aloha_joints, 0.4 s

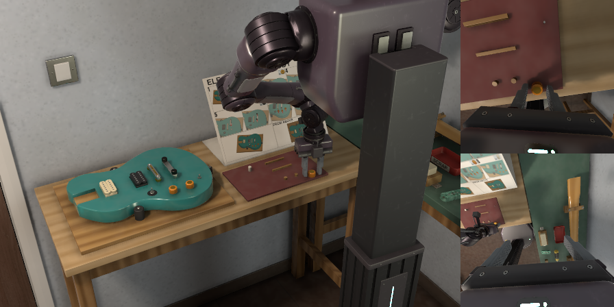R joints -12 120 15 124 -73 25 136, 378 -348 408, 0 0 -100, 0 -100 0, 110. L joints 45 4 -91 69 -67 -40 138, 342 -53 26, 0 0 -100, -17 -99 0, 38. Torso joints 923. Base. Camera -990 733 1045, 80 -30 -52, -37 -93 -3
[0.790, 0.068, -1.582, 1.209, -1.167, -0.694, 2.400, 0.34, -0.212, 2.101, 0.270, 2.171, -1.278, 0.433, 2.366, 1.00, 0.923, 0.000, 0.000, 0.000]

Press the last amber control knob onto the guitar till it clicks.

[0.791, 0.066, -1.581, 1.206, -1.169, -0.693, 2.400, 0.00, -0.212, 2.101, 0.270, 2.171, -1.278, 0.433, 2.366, 1.00, 0.923, 0.000, 0.000, 0.000]
